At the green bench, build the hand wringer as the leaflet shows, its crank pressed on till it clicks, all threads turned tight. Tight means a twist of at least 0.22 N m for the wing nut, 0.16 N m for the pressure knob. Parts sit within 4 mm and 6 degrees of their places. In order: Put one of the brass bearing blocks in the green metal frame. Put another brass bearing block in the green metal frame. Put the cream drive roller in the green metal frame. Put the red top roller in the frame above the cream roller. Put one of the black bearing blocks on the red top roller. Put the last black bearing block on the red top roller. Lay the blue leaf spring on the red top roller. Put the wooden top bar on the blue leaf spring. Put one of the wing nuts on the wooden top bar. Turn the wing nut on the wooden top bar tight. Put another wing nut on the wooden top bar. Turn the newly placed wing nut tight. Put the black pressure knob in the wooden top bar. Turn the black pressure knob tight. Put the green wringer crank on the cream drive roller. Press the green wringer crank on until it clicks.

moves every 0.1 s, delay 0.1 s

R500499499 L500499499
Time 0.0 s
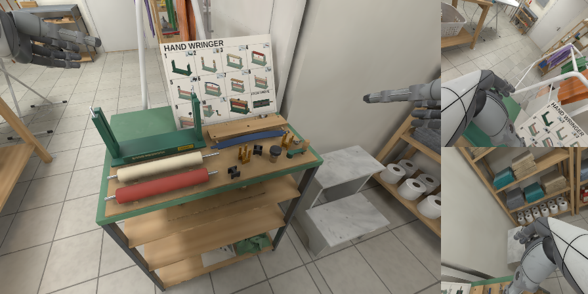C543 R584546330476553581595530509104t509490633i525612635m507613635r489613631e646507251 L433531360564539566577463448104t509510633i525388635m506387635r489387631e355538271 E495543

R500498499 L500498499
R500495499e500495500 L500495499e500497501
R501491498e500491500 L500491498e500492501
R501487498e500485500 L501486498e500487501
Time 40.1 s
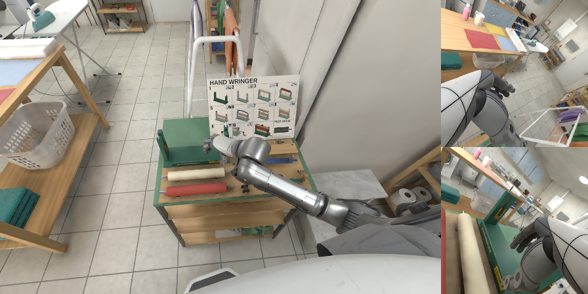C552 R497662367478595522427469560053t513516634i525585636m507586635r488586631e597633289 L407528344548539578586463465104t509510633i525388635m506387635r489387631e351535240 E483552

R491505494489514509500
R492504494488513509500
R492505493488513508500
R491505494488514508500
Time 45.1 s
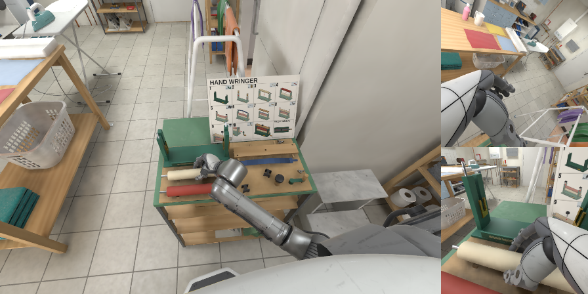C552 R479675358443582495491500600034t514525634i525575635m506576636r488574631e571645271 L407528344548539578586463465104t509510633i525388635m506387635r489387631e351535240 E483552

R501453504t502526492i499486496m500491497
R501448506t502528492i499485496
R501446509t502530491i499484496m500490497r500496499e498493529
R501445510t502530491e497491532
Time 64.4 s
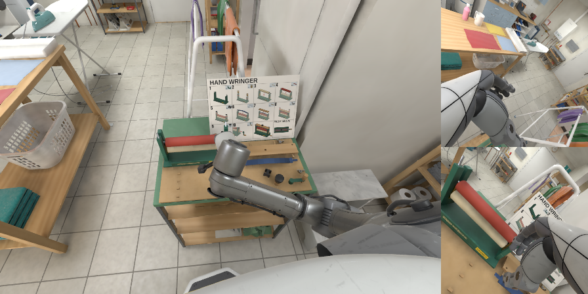C552 R509646356515597518480485597042t514522634i525580635m507579635r489580631e582636294 L407528344548539578586463465104t509510633i525388635m506387635r489387631e351535240 E483552

R521527479498502479500e502500499
R522537479498502479500e503501495
R521541480497503480500e500504489
R520541481498502481500e494511476
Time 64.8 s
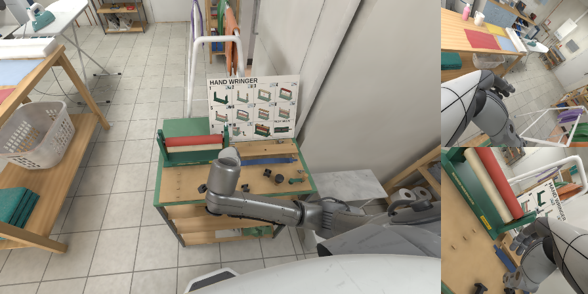C552 R519660347546588514481494598042t514522634i525580635m507579635r489580631e583637292 L407528344548539578586463465104t509510633i525388635m506387635r489387631e351535240 E483552

R516535483498502485500e490515467
R512526487499501489500e489513469
R507514492499501493500e492508480
R504506497
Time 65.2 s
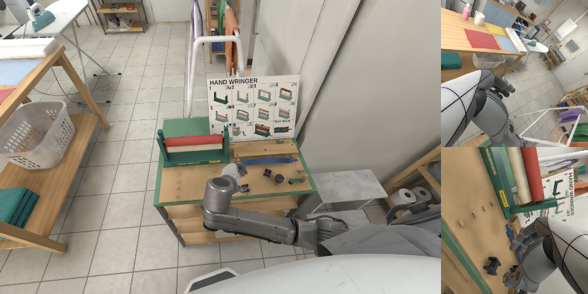C551 R524671342560579512482499598042t514522634i525580635m507579635r489580631e580641282 L407528344548539578586463465104t509510633i525388635m506387635r489387631e351535240 E483552

hold
hold
hold
R502503499e500501496
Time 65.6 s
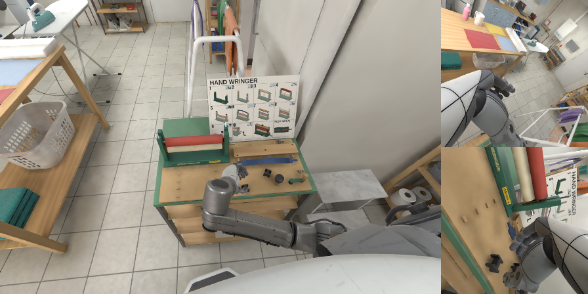C552 R525672341561578511482500598042t514522634i525580635m507579635r489580631e579642280 L407528344548539578586463465104t509510633i525388635m506387635r489387631e351535240 E483552

R504508499e499503490
R506513500e499504485
R507517500e502503488
R507518501e505500493
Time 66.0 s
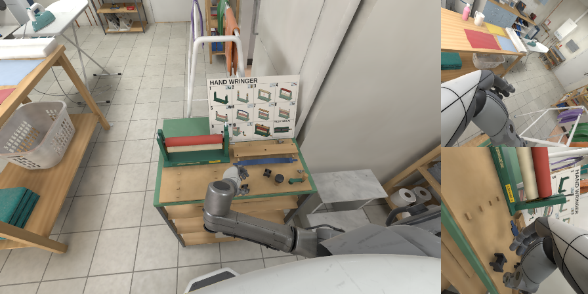C551 R526676342561579511482500598042t514522634i525580635m507579635r489580631e579643275 L407528344548539578586463465104t509510633i525388635m506387635r489387631e351535240 E483552

R507517501
R506512501
R504507500
R502502499
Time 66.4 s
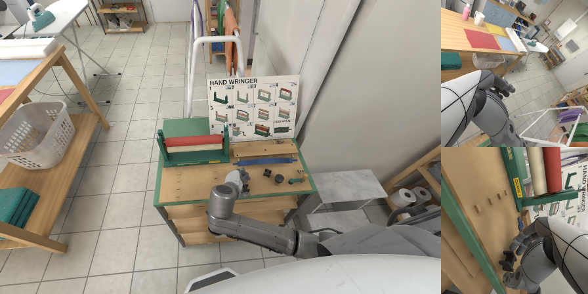C552 R528682342561578511482500598042t514522634i525580635m507579635r489580631e581643274 L407529344548539578586463465104t509510633i525388635m506387635r489387631e351535240 E483552

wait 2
Rt500501500i500499500m500499500r500499500
Rt501505500i500496500m500495500r500495500
Rt501508500i500493500m500492500r500492500
Rt502510500i500490500m500490500r500490500
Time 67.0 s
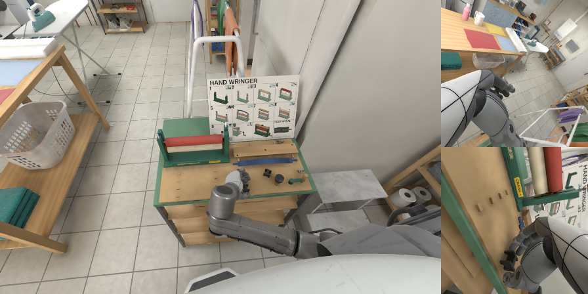C551 R528682342561579511482500598039t514523634i525578635m507578635r489579631e581643274 L407529344548539578586463465104t509510633i525388635m506387635r489387631e351535240 E483552

Rt501508500i500491500m500495500r500495500
Rt500502500i500496500m500495500r500495500
Rt500507498i500497499m500497499r500496500
Rt502525491i498488496m500492497
